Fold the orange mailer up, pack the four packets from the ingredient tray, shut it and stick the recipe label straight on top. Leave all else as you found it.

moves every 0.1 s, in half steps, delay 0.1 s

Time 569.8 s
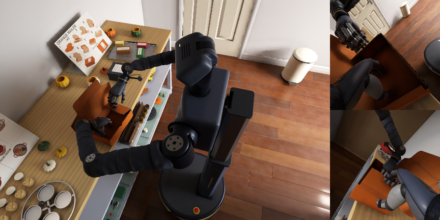C554 R420753442484594469458465416055t515512624i521585625m504581625r487583621l473584610e509713503 L401772408499600501454501411055t515488624i521418626m504418625r488418621l472416609e424696324

R495522494i500497500 Lm500501500
Ri500496500m500502500
Lt499499500
hold
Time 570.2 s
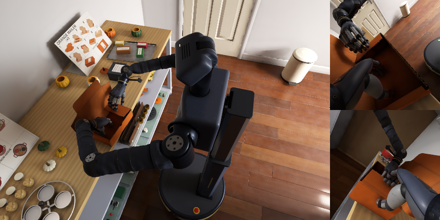C554 R419756441483590459467456417055t515512624i521583625m504581625r487583621l473584610e507718499 L402772408499600500454500411055t515488625i521418625m504418625r488418621l472416609e424696324

R496504501500498500500t500505500i500495500m500496500r500495500l500496500
R494506505500496500500 Lt499499499
R492510506503494497500t500505500i500495500m500495500r500495500 L500518492
R491516502517496493500t499499500i500495500m500495500r500495500l500497500 L500498494499498498500
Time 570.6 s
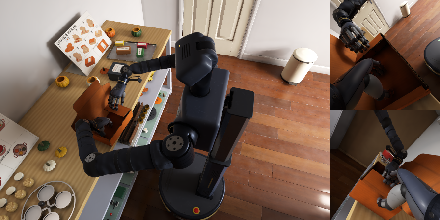C554 R419757441484590459469456416049t516516624i521578625m504580625r487578621l473580610e507718499 L402772408499600501454500411055t515488624i521418625m504418625r488418621l472416609e424696324

R495520496529500488500i500495500m500495500r500495500l500497500 L502470494499494498500
R497522497533500487500i500495500m500495500r500495500l500497500 L501440496501486498500e492456472
R499522498534500489500t500501500i501500500m500501500l500495500e470470502 L507424498503476497500t501501500i500499500m500499500e493446462
R500522500532500491500t501508500i500498500m500500499e473472500 L516420496505462489500e498446449
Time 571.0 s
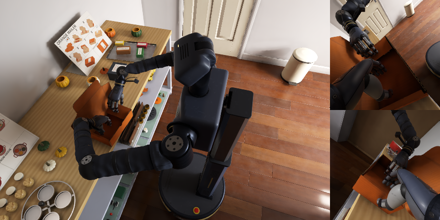C554 R418761442492596475467474409045t515514624i521574625m504576625r487573621l473577610e502714499 L402766407501600501459501409053t514487624i521419625m504419626r488418621l472416609e423691320

R500522500526500491500t501509500i500497500m500499500r500498500l500496500 L518426495508452486500
R500520500521500492500t500507499r500499500 L520448496510450486500
R502516501519500493500t500505499i500495499m500497500r500497500l500497500 L524470497512452487500
R503512503t500505499i500495499m500497500r500497500l500497500 L529482502514454489500e505454468
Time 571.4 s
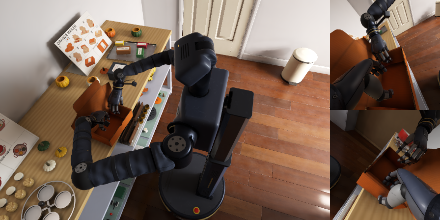C554 R418765442499600497466497406036t516523624i521572625m504575625r487570621l473572610e496710498 L407750406508599510497510401055t515488624i521418625m504418626r488418621l472416609e423680308

R503508505502500499500m500497500r500497500l500497500 L529486507513458491500e503434490
R502506507r500498500 L525490507512468493500e500430513
Ri500496500m500498500r500498500l500498500 L525496507509482492500e501468504
Rt500502500 L524500509507488492500e505550470
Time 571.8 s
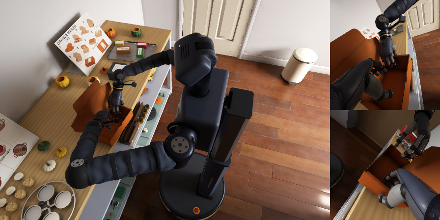C554 R418766443500600500466500406030t516526623i521570625m504571625r487567621l472569610e495709498 L413747408510597522525519405055t515488624i521418625m504418626r488418621l472416609e424667306

R500502500t500503500i500496500m500498500l500498500e500498500 L511500503506482495500e512592452
R500502500t500505499i500495499r500498500 L501498496506478500500e516576461
R501502502t500507499m500498500l500498500 L512496502508476500500
R503502505t500509498i500495499m500498499r500498500 L526498512511470499500e526596470
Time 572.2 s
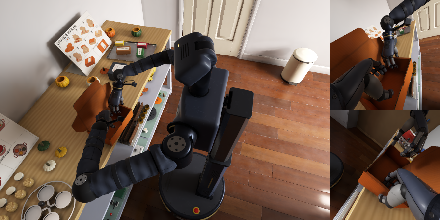C554 R418766444500600500466500406027t516526624i521568625m504569625r487565621l472567610e496709498 L415746409509596528538523410055t515488624i521418625m504418626r488418621l472416609e426680299

R503500505t500510498i500494499m500497499 L531500516515462500500
R501498502t501509498i500492499l500499500 L535500517518454503500
R501496502t501508498i499491498m500498500r500498500 L537498522517452505500
R503496505t501510498i499491498m500497500l500498500 L541498531515456505500
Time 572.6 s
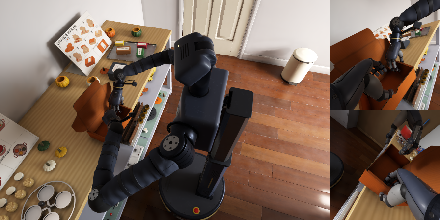C554 R419767445500600500466500406020t515531623i521566625m504566624r487563621l472565610e496709498 L422746413498592539563532429055t515488624i521418625m504418626r488418621l472416609e433703295

R502498507t501511497i499490498m500497500r500498500 L542502542511462505500
Rt502513496i500489497m500497499r500498500l500498500 L543510553508468502500
R499498502t502515496i500488497m500496499r500497500l500498500 L544516561506472502500e519564596
R500496500t502516495i500488497m500496499r501497499 L544522570504478501500e521554604
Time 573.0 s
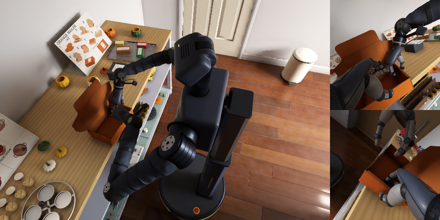C554 R419766445500600500466500406019t515531623i521565625m504565624r487562622l472563610e497709499 L431747422484588545579538452055t515488624i521418625m504418626r488418621l472416609e439722307

R500494500t502517494i499487496m500496499r501496499 L539522566502484501500e524544593
R500494500t502519494i499486496m500495499l500498500 L524512539500492500500
Rt502520494i499486496 L509504511
Rt502521493i499485496m500495499
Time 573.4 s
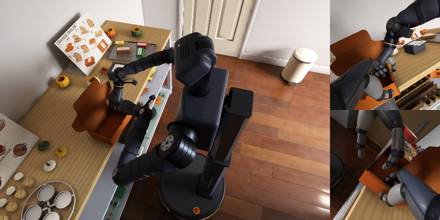C554 R419765446500600500466500406017t516532623i521564625m504563625r488561622l472561610e497708499 L437750433480588544583539461055t515488624i521418625m504418626r488418621l472416609e443731325

R501502498t502522492i499484495m500494498r500496499
R500506500t503523491i500483494
R502508501t503524491
Rt503526490i499482494
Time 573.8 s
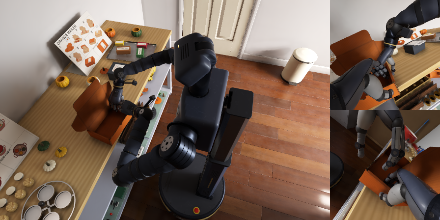C554 R419766445500600500466500406016t516532624i521564626m504563625r487560622l472560610e497709499 L437750433480588544583539461055t515488624i521418625m504418626r488418621l472416609e444732326

R500502500t503527489m500494498r500496499
Rt503528488i499482493
hold
Rt503530487i500480492m501493497r501495498
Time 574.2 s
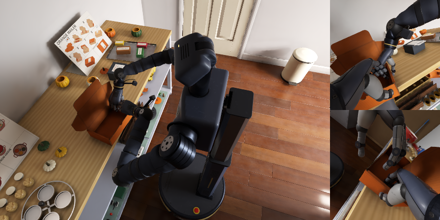C554 R419766445500600500466500406016t516532624i521563626m504562625r487560622l472560610e497709499 L437750433480588544583539460055t515488624i521418625m504418626r488418621l472416609e443731326

hold
R502498499t503531486i499479492 L499500502
R504498499t503532485m500493497
R504498499t503533484i498479491
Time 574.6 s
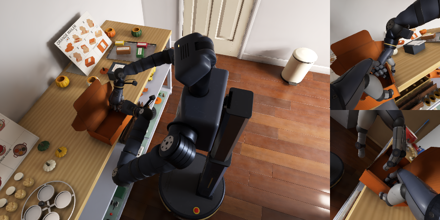C554 R419766445500600500466500406015t516532624i522563626m505562625r488559622l472560610e497709499 L437750433480588544583539460055t515488624i521418625m504418626r488418621l472416609e443731326

hold
Rt504534484i499477491m500492497
Rt504535483i500476491m500491497l500499500
Rt504535482i499476490m500491497l500497500
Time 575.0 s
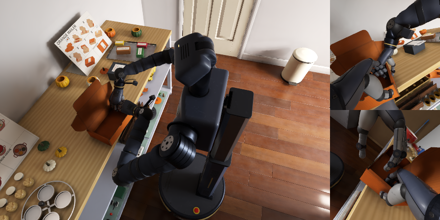C554 R420766445500600500466500406010t516536623i523561625m504560624r488558621l472560610e497709499 L437750434480588544583539460055t515488624i521418625m504418626r488418621l472416609e443731326

R498498499t503535481i495476489m500491497r500497499l500496500
R498496499t503533482i492479490r500494498l501496499
R498494499
R498492499
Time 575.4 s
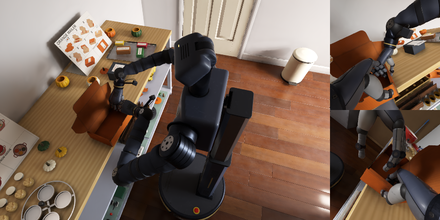C554 R419765445500600500466500406003t515540622i521559625m503558624r487557621l473556609e497709499 L437750433480588544583539460055t515488624i521418625m504418626r488418621l472416609e443731326

Rt505531483i499476489m501491496l500499500
hold
R500504500
R500508500
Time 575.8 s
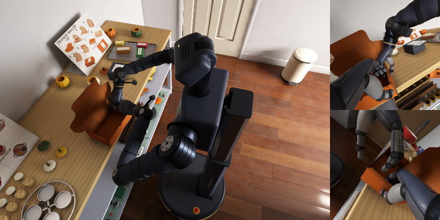C554 R419765445500600500466500406003t516540622i522558625m503557624r487556621l473555609e497708499 L437750433480588544583539460055t515488624i521418625m504418626r488418621l472416609e443731326

R500508500
R500506500
hold
hold
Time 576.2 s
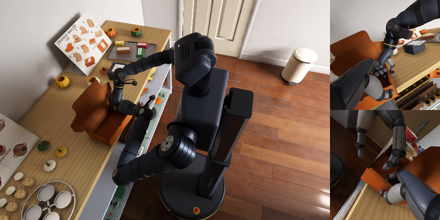C554 R419766445500600500466500406003t516540622i522558625m503557624r487556621l473555609e497709499 L437750433480588544583539460055t515488624i521418625m504418626r488418621l472416609e443731326

hold
R502502501 L498508499t500495500i500505500m500505500r500505500l500505500
R502504501t504530484m501492497r501497499 L498514501
Rt504529485i497477489m501493497 L497516503t500495500i500505500m500505500r500505500l500505500
R500502500t504528486 L497516503500502500500t500496500i500504500m500504500r500504500l500503500
